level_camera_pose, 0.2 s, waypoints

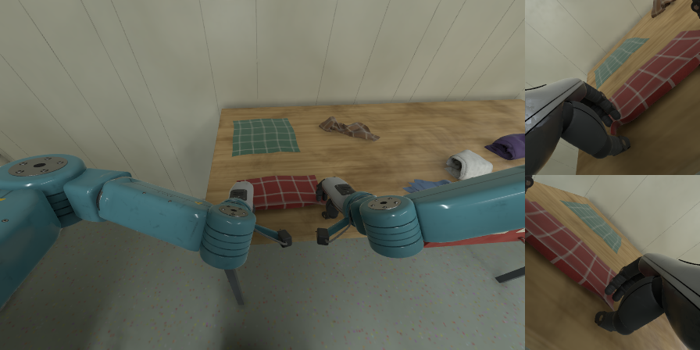R 158 403 291, -1 97 26, -6 -26 96, 29, tips 15 25 124, 21 69 125, 4 69 125. L -41 404 278, -1 97 25, 6 25 -97, 28, tips 15 -25 125, 21 -68 125, 4 -68 126. Base. Head 0 45. Camera 1228, 0 71 71, 100 0 0
R540601323499597526494474596029t500500500i500500500m500500500 L490601320499597525506525403028t500500500i500500500m500500500 B500500500 E500500

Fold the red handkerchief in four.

R540600322499597526494474596035t500496500i500503500m500503500 L490600318499597525506525403032t501502500i500498500m500498500
